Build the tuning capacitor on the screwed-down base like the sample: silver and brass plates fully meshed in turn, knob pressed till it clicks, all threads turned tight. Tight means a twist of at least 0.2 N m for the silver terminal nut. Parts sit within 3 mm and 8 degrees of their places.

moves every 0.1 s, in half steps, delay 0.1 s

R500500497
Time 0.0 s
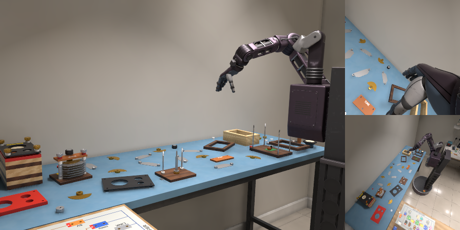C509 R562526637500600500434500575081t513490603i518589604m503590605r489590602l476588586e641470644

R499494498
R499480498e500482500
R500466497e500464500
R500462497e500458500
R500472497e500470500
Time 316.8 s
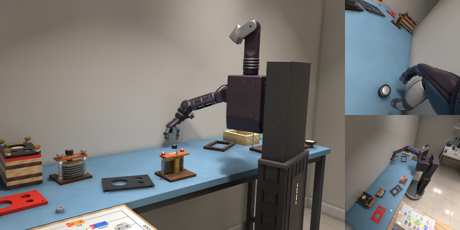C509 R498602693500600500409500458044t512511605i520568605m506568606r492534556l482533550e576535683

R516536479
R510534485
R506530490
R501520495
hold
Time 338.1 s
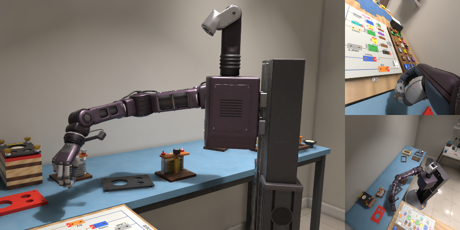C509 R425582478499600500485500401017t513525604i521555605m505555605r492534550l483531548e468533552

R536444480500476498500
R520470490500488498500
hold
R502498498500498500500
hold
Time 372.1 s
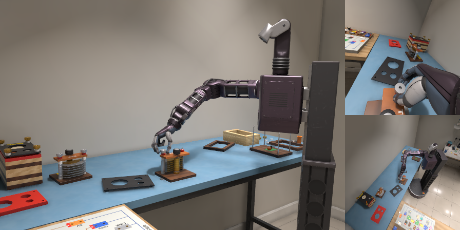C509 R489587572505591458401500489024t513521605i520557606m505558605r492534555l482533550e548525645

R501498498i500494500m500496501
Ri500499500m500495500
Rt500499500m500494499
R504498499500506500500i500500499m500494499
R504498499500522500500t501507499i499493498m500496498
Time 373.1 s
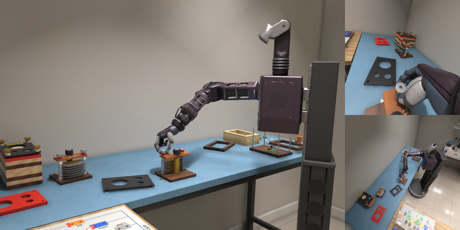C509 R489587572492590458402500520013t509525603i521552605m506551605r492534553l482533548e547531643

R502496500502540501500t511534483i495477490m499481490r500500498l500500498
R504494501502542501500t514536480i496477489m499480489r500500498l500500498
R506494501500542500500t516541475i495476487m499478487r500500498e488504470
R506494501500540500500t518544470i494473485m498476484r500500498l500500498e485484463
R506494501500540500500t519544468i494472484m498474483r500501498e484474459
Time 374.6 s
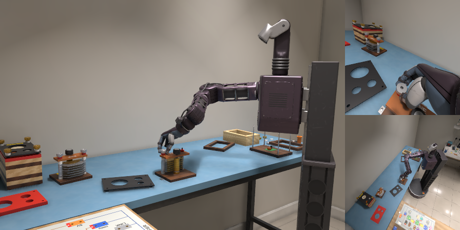C509 R489587572471590469427500569010t501527602i522548605m505551606r492535547l482535542e542530630

Rt500496499i500505499m500505499
R502496500t506486501i500515499m500515499r500499504l500499501
Rt511485502i498517499m500516499r500499503l500498505
Rt510490503i498512500m500509500r500499506l500499503
Rt506498501i498503500m500501500l501499505
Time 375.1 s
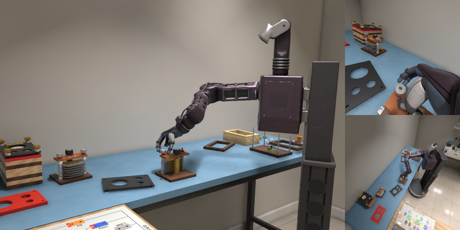C509 R489586572471591469428500569040t508513603i522565605m505566605r492534550l481534545e542530631

Rt502502501r500500504
R502498500l501499503
Rt501501501
Ri500499500l500500501
R501494498l500500501
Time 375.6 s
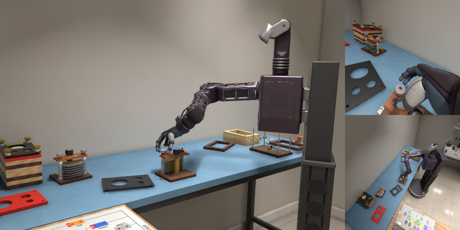C509 R489586572471591469427500569039t512514605i520565605m505565605r492534555l482533549e542530631

R501470498
R501444498
R502434500
R502438500e500422492
R502462500e502436493
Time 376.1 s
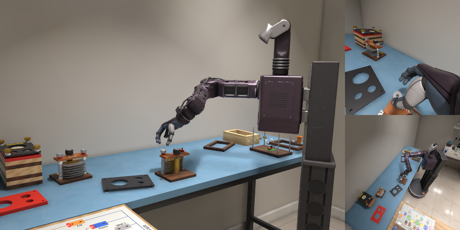C509 R489574572471591469428500569039t512514605i520565605m505565605r492534555l482533550e542519631

Re501476496
hold
hold
B500500499
B496496492
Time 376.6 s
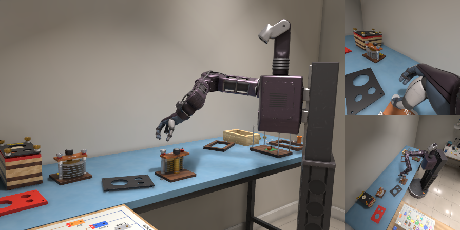C509 R489572572471591469428500569039t512514605i520565605m505565605r492534555l482533550e542516631

B489488479
B481480465
B473472451
B467467440
B462462431
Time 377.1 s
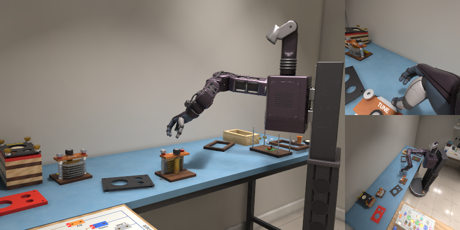C509 R506572596467591474438500579039t512514605i520565605m505565605r492534555l482533550e567516647

R504498498 B460461428
B459460426
B460461428
B463464433
B468469442
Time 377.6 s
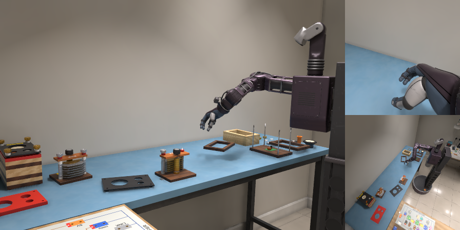C509 R547572634461590483461500592039t512514605i520565605m505565605r492534555l482533550e618516666

B475475453
R495502497502500499500 B482481466
B490489480
hold
hold
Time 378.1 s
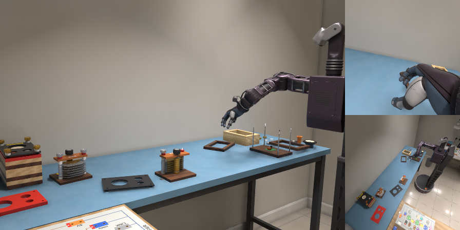C509 R566572646459591488471500596039t512514605i520565605m505565605r492534555l482533550e640516670

hold
hold
hold
R503498497
hold
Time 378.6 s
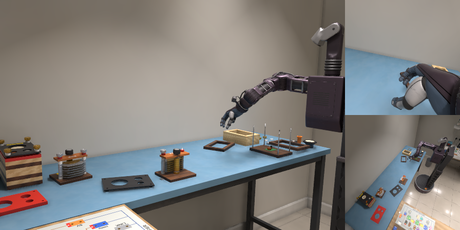C509 R565572646460591488471500596039t512514605i520565605m505565605r492534555l482533550e640516670

hold
R509504524500490497500t501504499i499499500m500499500e519478515
R521508554503478494500t501515497i499494500m500494499r500500499l500500499e544472535
R537512589504466490500t501507499i500498500m500498500r500499500l500501500e576490560
R551518609506456489500t501516496i499492499m500492498r500500498l500500498e601504572
R561520619506452489500t499493501i500502500m500501501r500500501l500500501e609500565
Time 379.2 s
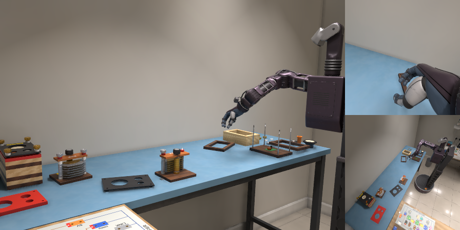C509 R570575659467593483454500589025t513523603i520561605m505562604r492534555l482533550e654513681

R568520615509450489500e606494551
R574520609512450489500i501504501e599490538
R578522602510450490500e588488526
R580520593510450490500e576482516
R579518583512452492500
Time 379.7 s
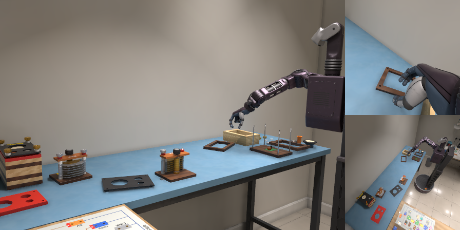C509 R590581688485597479420500560033t512517604i520563605m505562605r492534555l482533550e679511690

R579518577514456495500e570516513
R583520573514456495500e587562516
R593524569514452495500e593580511
R604526569514448495500
R609524562514446498500
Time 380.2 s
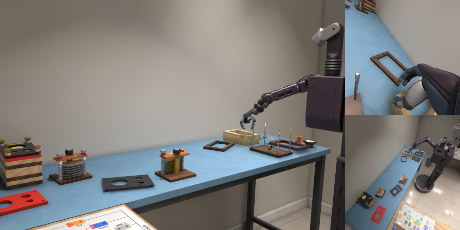C509 R613587709497599487403500523033t512516604i520563605m505562605r492534555l482533550e700524693

R615524557516446499500
R608528547516450499500
R590532536513458502500e537526490
R563538523510470502500e517520495
R535542511506482500500
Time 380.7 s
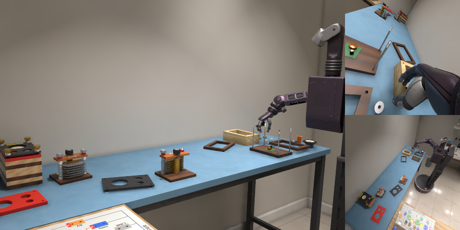C509 R640594723499600498402499482033t512516604i520563605m505562605r492534555l482533550e712533690

R513536502
R501518499501498499500
hold
hold
hold
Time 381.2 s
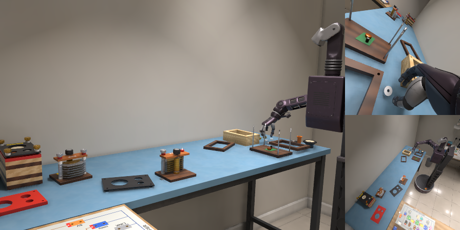C509 R643600724500600500403500476033t512516604i520563605m505562605r492534555l482533550e712535690

hold
hold
R497496497
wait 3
R502516490
R505532485
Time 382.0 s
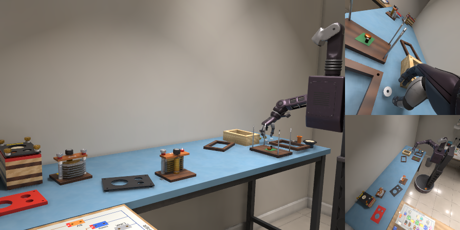C509 R643600723500600500403500476033t512516604i520563605m505562605r492534555l482533550e712536690

R505538485
R505536487
R502532490
R500524494
R500514497
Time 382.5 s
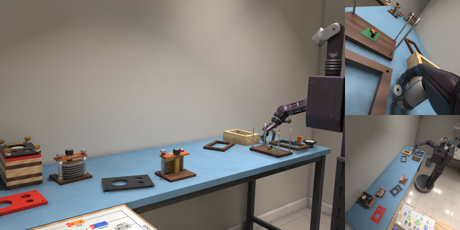C509 R644610721500600500403500476033t512516604i520563605m505562605r492534555l482533550e712540689

hold
hold
hold
Rt501505500i500495500m500495500
hold
Ri500494500m500495500
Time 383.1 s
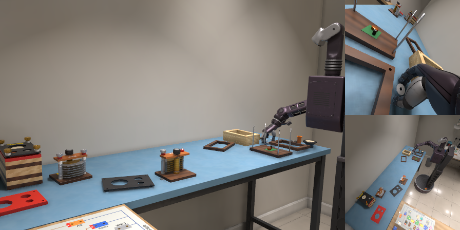C509 R644611721500600500403500476027t513520604i520559606m505559605r492534555l482533550e711540689

Rt500503500i500494500m500495500
Rt500503500i500494500m500495500
Ri500494500m500495500
Rt500501500i500498499m500499499
Rt501507499i499497499m500498499r500500499l500500499
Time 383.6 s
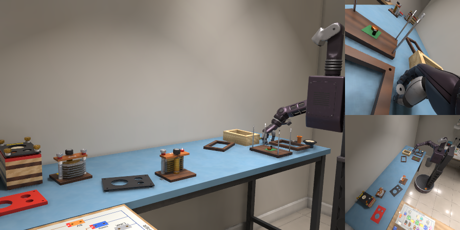C509 R644611721500600500403500476020t513521605i521553606m505554606r492534555l482533550e711540689

Rt501513497i499495498m500496498r500500497l501500498
Rt501514496m500495498
Rt501509497m500496498l501500498
Rt501510497i499494498m500494498r500500498l500500498
Rt501510498r500500498l500500498
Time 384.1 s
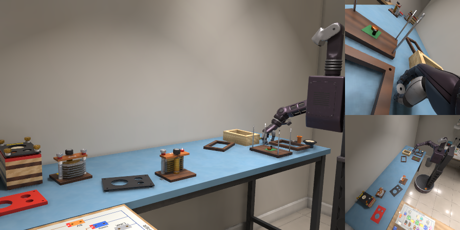C509 R644611721500600500403500476018t513523604i520553605m506554605r492534552l483533548e712540689

Rr500500498l500500498
hold
Rr500500498l501499501
Ri499495499
hold
Rl501499501
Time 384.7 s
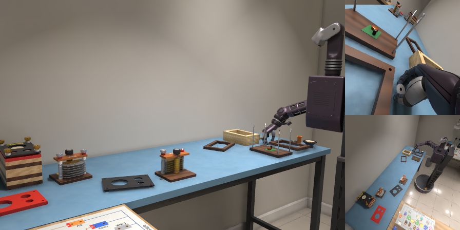C509 R644611721500600500403500476018t513522604i520553605m506554605r492534550l483532547e711540689

Rl501499501
hold
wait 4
R499484499
R499468499
R496448496500502500500
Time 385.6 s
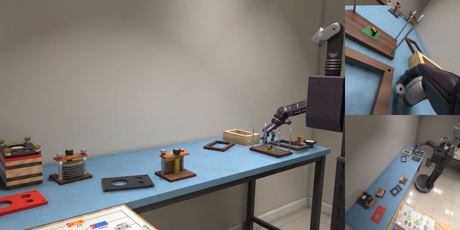C509 R644608721500600500403500476018t513522604i520553605m506554605r492534550l483531548e712539689

R487436493500504500500e511464503
R466438488500512500500e500462506
R437448480500522500500e483466508
R409456468500532500500e466464510
R389458456500540500500e446456513
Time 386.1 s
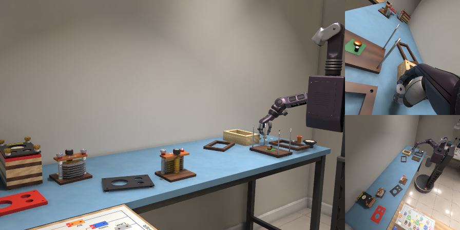C509 R632594717500600500400500491018t513522604i520553605m506554605r492534550l483531548e710530691

R383462446500544500500
R381466439500544500500
R387468433499544501500
R396470431499542501500
R418476440501534501500e422478491
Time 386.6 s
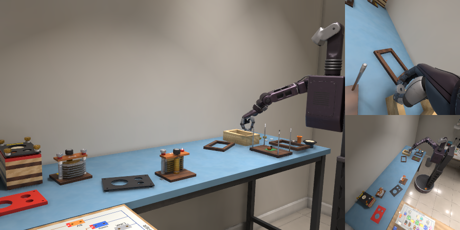C509 R605586703500600500403500526018t513523604i520552605m506554605r492534550l483531548e692520693

R443482455501526501500e444484490
R471488475
R492496491499506501500
R500498497
R500500497500500500500
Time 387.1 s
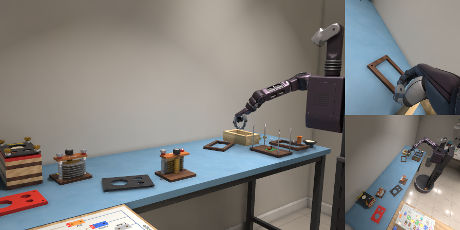C509 R594583696500600500409500541018t513522604i520552605m506554605r492534550l483531548e679516691

B500501501
R500500497 B499507504
B498518510
B496532517
B495543524
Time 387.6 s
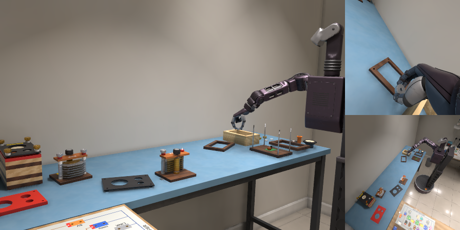C509 R587583689499600500407500538018t513522604i520552605m506554605r492534550l483531548e671516686

B493553529
B492560534
B491563536
B491564536
B491562535
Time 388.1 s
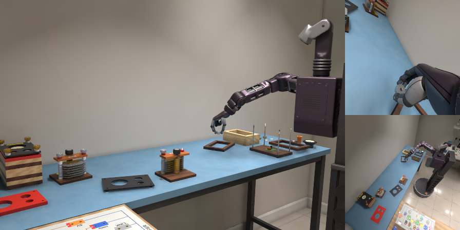C509 R552583654500600500403500526018t513522604i520552605m506554605r492534550l483531548e636516662

R502498499 B492557532
B494549528
B495539522
B497527515
B498514508
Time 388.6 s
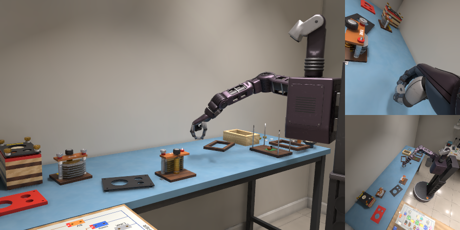C509 R528583624500600500401500517018t513522604i520552605m506554605r492534550l483531548e612516640

hold
hold
hold
hold
hold
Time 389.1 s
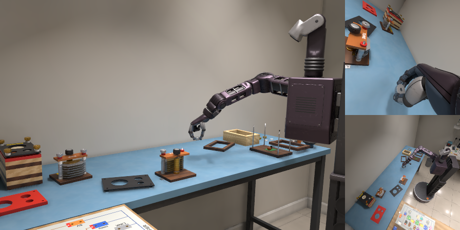C509 R528583624500600500401500516018t513522604i520552605m506554605r492534550l483531548e611516640

hold
hold
R499498494500502500500
R485492474500508500500
R467484450500518500500
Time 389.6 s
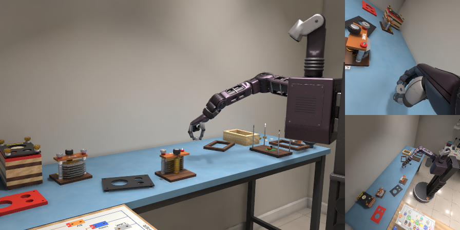C509 R527583622500600500402500519018t513522604i520552605m506554605r492534550l483531548e610516639

R449474417500528500500
R440468394502536499500e409484436
R442466384502538499500e405478420
R448468383501536502500e409482411
R462484404501530502500e433494425
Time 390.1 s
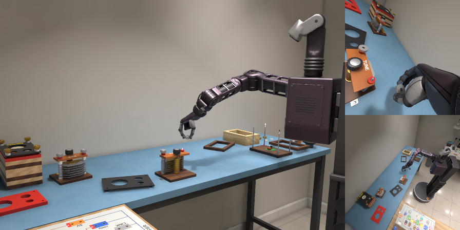C509 R514576599500600500410500544018t513522604i520552605m506554605r492534550l483531548e592513626

R475504431500522500500e451506441
R488526463500512500500e471516466
R496534484
R500524496
hold
